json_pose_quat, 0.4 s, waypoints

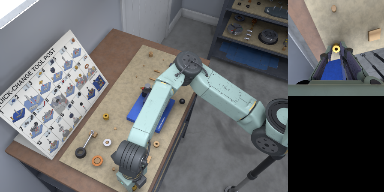R 570 336 42, 0 0 -100, -25 -97 0, 22. Base. Camera 421 551 906, 28 -53 -80, -87 -48 1
{"arm": {"position": [0.570, 0.336, 0.042], "rotation": [0.000, 0.992, -0.128, -0.002], "gripper": 0.022}, "base": [0.000, 0.000, 0.000]}

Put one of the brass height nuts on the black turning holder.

{"arm": {"gripper": 0.013}}
